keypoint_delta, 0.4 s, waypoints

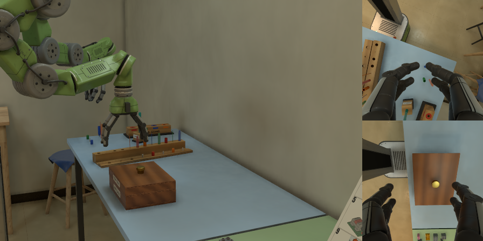R -189 371 1390, 0 100 2, 92 -1 40, 122, tips 18 -68 147, 18 69 147, -18 69 147, -18 -69 147. L -422 332 1991, -27 95 -16, -66 -6 75, 11, tips 18 13 147, 18 -14 147, -18 -26 147, -18 28 147. Base. Camera 572, 0 21 98, 100 -1 0

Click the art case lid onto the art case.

R502499501494498497502500501t500495500i500505499m500505499r500495499 L501500501t500499500i500500500m500500500r500499501 B500500500
